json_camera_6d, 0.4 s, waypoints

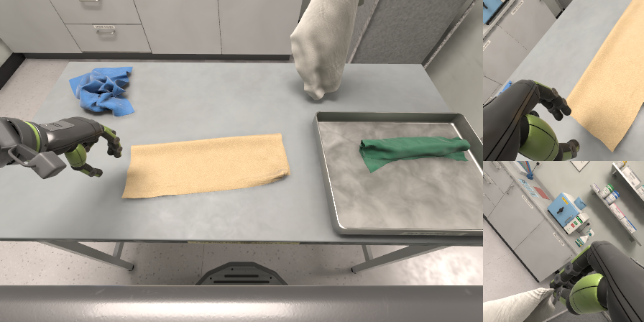R 227 -477 344, 0 20 98, -31 -93 19, 0, tips 15 42 124, 25 47 125, 6 44 124, -10 43 56, -22 41 51. L -282 0 484, 0 53 85, -36 79 -49, 35, tips 15 -22 124, 24 -72 126, 7 -72 125, -10 -40 66, -21 -39 60. Base. Head 0 58. Camera 1326, 0 -53 -85
{"right": {"position": [0.227, -0.477, 0.344], "rotation": [-0.950, 0.306, -0.059, -0.311, -0.931, 0.190], "gripper": 0.000, "thumb": [0.015, 0.042, 0.124], "index": [0.025, 0.047, 0.125], "middle": [0.006, 0.044, 0.124], "ring": [-0.010, 0.043, 0.056], "little": [-0.022, 0.041, 0.051]}, "left": {"position": [-0.282, 0.000, 0.484], "rotation": [0.935, 0.299, -0.191, -0.355, 0.794, -0.493], "gripper": 0.035, "thumb": [0.015, -0.022, 0.124], "index": [0.024, -0.072, 0.126], "middle": [0.007, -0.072, 0.125], "ring": [-0.010, -0.040, 0.066], "little": [-0.021, -0.039, 0.060]}, "base": [0.000, 0.000, 0.000], "head": [0.000, 1.013]}

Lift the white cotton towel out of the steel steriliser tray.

{"right": {"position": [0.108, -0.442, 0.434], "rotation": [-0.942, 0.331, -0.056, -0.336, -0.930, 0.150], "gripper": 0.000, "thumb": [0.018, 0.068, 0.111], "index": [0.018, 0.034, 0.118], "middle": [0.004, 0.033, 0.117], "ring": [-0.011, 0.042, 0.056], "little": [-0.021, 0.041, 0.051]}, "left": {"position": [-0.283, 0.000, 0.485], "rotation": [0.935, 0.299, -0.191, -0.355, 0.794, -0.493], "gripper": 0.035, "thumb": [0.015, -0.021, 0.124], "index": [0.024, -0.072, 0.126], "middle": [0.007, -0.073, 0.125], "ring": [-0.010, -0.040, 0.066], "little": [-0.021, -0.039, 0.059]}, "base": [0.000, 0.000, 0.000], "head": [0.000, 1.012]}
